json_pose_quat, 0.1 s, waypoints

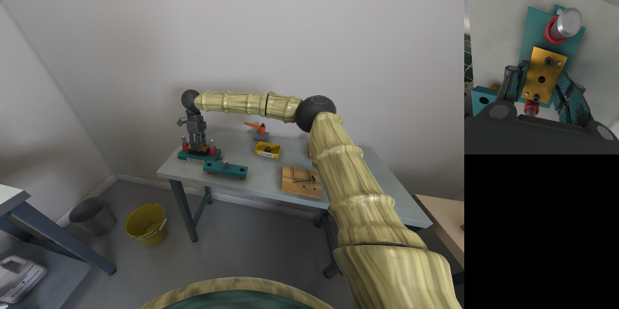R 819 96 927, 0 1 -100, 94 -33 0, 54. Camera 135 -10 1385, 78 -8 -62, -10 -99 0
{"arm": {"position": [0.819, 0.096, 0.927], "rotation": [0.002, -0.816, -0.578, -0.004], "gripper": 0.054}}

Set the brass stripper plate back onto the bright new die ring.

{"arm": {"position": [0.818, 0.096, 0.927], "rotation": [-0.001, -0.816, -0.578, 0.000], "gripper": 0.044}}
